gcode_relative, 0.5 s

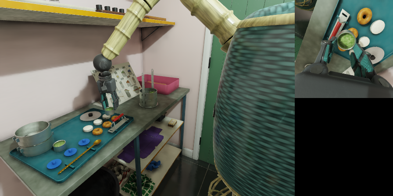R 719 -95 129, 1 -10 -100, 97 25 -1, 50. Base. Camera 193 504 471, 42 -83 -37, -90 -44 -3

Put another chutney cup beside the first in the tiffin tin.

G91 G1 X-62.0 Y-104.6 Z19.6 A0.0 B0.9 C-0.8 S46.2
